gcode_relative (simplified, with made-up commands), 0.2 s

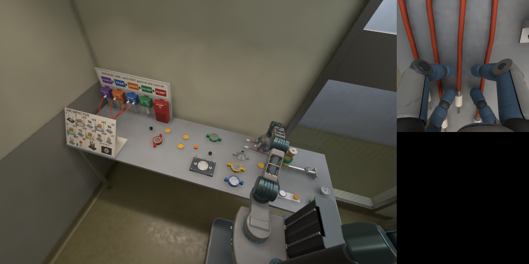R 0 -661 23, 5 -1 -100, 78 63 3, 45, tips 0 -32 157, 32 0 157, 0 32 157, -32 0 157. Base. Camera 378 348 1183, 11 -66 -75, -97 -24 6

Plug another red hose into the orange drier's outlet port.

G91 G1 X1.0 Y-1.5 Z0.2 A0.0 B0.0 C-0.2 S45.1
